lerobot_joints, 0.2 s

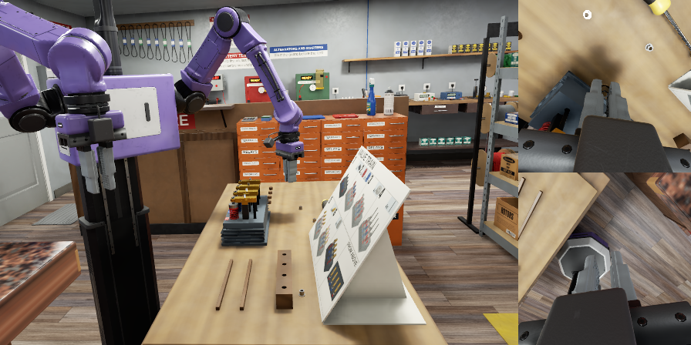R joints 139 21 25 80 -10 -82 39, 579 -246 309, 0 0 -100, 8 -100 0, 18. L joints 148 13 -22 119 10 -30 58, 398 407 149, 0 1 -100, 98 -21 0, 9. Torso joints 827. Base. Camera 1235 -448 474, -73 63 -25, 66 75 -5
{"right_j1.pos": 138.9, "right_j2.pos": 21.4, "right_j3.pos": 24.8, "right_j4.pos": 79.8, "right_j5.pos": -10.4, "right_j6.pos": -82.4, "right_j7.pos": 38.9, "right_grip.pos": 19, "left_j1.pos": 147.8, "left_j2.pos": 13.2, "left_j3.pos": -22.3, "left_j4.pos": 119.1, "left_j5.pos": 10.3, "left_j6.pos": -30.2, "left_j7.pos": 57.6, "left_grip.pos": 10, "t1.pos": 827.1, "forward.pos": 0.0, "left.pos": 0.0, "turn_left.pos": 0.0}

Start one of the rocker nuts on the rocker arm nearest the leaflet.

{"right_j1.pos": 138.9, "right_j2.pos": 21.4, "right_j3.pos": 24.8, "right_j4.pos": 79.8, "right_j5.pos": -10.4, "right_j6.pos": -82.4, "right_j7.pos": 38.9, "right_grip.pos": 19, "left_j1.pos": 149.9, "left_j2.pos": 4.5, "left_j3.pos": -14.9, "left_j4.pos": 122.4, "left_j5.pos": 16.5, "left_j6.pos": -32.0, "left_j7.pos": 67.1, "left_grip.pos": 0, "t1.pos": 827.1, "forward.pos": 0.0, "left.pos": 0.0, "turn_left.pos": 0.0}
